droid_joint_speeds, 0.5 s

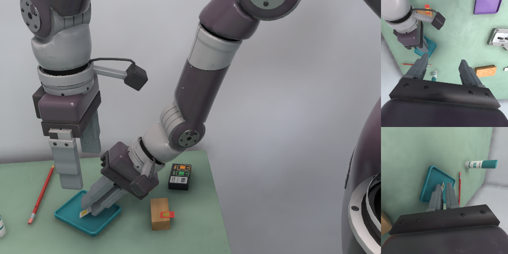R joints -23 70 35 55 -33 -31 104, 565 89 30, 53 52 -67, 48 46 75, 13. L joints -5 43 14 89 -1 34 33, 499 150 190, -1 1 -100, -46 89 1, 76. Torso joints 842. Camera 87 482 572, 47 -70 -54, -83 -56 0

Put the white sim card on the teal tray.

[0.03, -0.27, 0.14, 0.22, 0.03, -0.08, -0.08, 0.86, 0.00, 0.00, 0.00, 0.00, 0.00, 0.00, 0.00, 0.19, 0.000]
